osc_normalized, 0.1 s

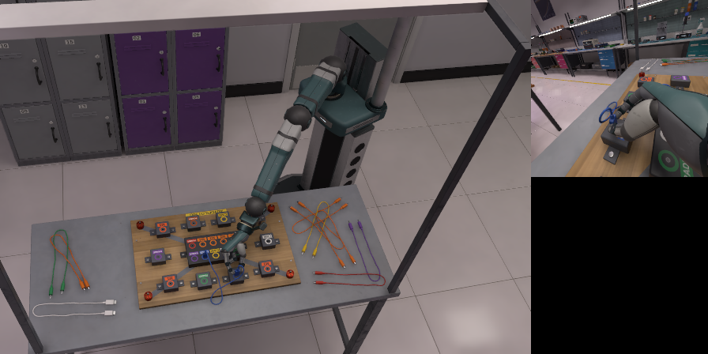R 774 446 65, 22 73 -65, 96 -26 2, 4, tips 14 33 124, 16 59 125, 7 45 62. Base. Camera 1409 1263 1846, -42 -48 -77, -83 55 10

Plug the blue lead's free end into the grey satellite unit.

[0.000, 0.000, 0.000, 0.000, 0.000, 0.000, 1.00, 0.000, 0.000, 0.000, 0.000, 0.000, 0.000, 0.000, 0.000, 0.000, 0.000, 0.000, 0.000]
